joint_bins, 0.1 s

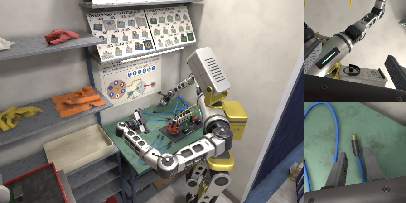R joints 67 94 -111 84 -64 12 -23, 369 -602 59, 58 -7 -81, -12 -99 0, 28. L joints 83 33 -76 77 -15 92 -130, 388 37 413, -69 -71 -13, 41 -53 74, 110. Torso joints 475. Base. Camera 342 911 1043, 4 -86 -52, -100 -5 -1

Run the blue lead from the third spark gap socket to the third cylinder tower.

120 118 130 119 152 123 109 66 128 128 128 127 128 128 128 255 128 128 128 128
